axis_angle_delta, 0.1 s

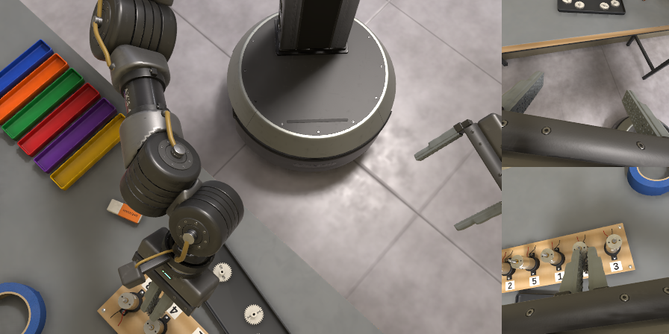R 756 -360 100, 46 -45 -77, -70 -71 -1, 9. L 597 79 129, 30 -69 -66, -93 -35 -5, 110. Camera 800 -214 871, -32 0 -95, 3 100 -1

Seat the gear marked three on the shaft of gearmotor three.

right position: -0.1 -1.4 0.6; rotation: -0.04 0.04 -1.00 13.5; gripper: 0.0
left position: 0.0 0.0 0.0
